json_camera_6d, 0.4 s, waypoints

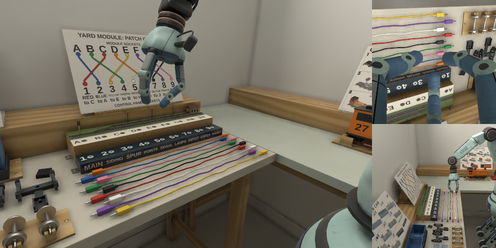R -74 -55 475, -25 97 4, -96 -24 -15, 29, tips 0 -26 147, 18 11 147, -18 11 147. Base. Camera 326, 4 -94 -33
{"arm": {"position": [-0.074, -0.055, 0.475], "rotation": [0.139, 0.079, -0.987, -0.958, -0.244, -0.154], "gripper": 0.029, "thumb": [0.000, -0.026, 0.147], "index": [0.018, 0.011, 0.147], "middle": [-0.018, 0.011, 0.147]}, "base": [0.000, 0.000, 0.000]}

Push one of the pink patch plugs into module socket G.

{"arm": {"position": [-0.093, -0.030, 0.490], "rotation": [0.034, 0.005, -0.999, -0.947, -0.320, -0.034], "gripper": 0.010, "thumb": [0.000, -0.014, 0.143], "index": [0.007, 0.004, 0.142], "middle": [-0.007, 0.004, 0.142]}, "base": [0.000, 0.000, 0.000]}
